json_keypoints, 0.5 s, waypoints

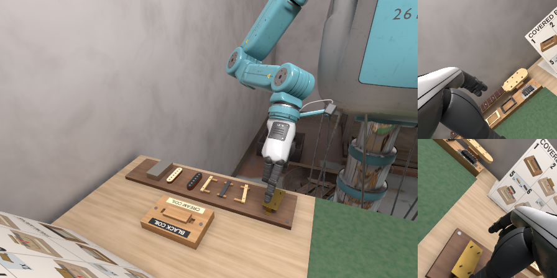R 363 -230 76, 0 0 -100, 99 -11 0, 66, tips 15 -9 124, 16 102 125, 6 43 75. L 480 14 419, 0 0 -100, -100 0 0, 96, tips 15 12 123, 21 -106 124, 4 -106 125. Base. Camera 773 -169 414, -77 -42 -48, -45 89 -7
{"right": {"points": [363.3, -229.9, 196.5, 320.1, -225.5, 76.6, 406.0, -235.0, 76.4], "thumb": [15.3, -8.9, 124.0], "index": [15.5, 101.9, 125.0], "middle": [5.9, 43.2, 74.5]}, "left": {"points": [480.1, 14.0, 538.6, 422.1, 13.9, 418.6, 538.1, 14.0, 418.6], "thumb": [15.2, 12.0, 123.1], "index": [21.2, -105.7, 124.2], "middle": [4.1, -106.2, 125.3]}, "base": [0.0, 0.0, 0.000]}

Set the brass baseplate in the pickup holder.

{"right": {"points": [362.8, -231.0, 154.5, 331.8, -228.9, 34.4, 394.6, -235.3, 34.7], "thumb": [15.4, 4.4, 125.1], "index": [15.6, 87.6, 126.0], "middle": [5.9, 43.2, 73.5]}, "base": [-0.1, 0.2, 0.000]}
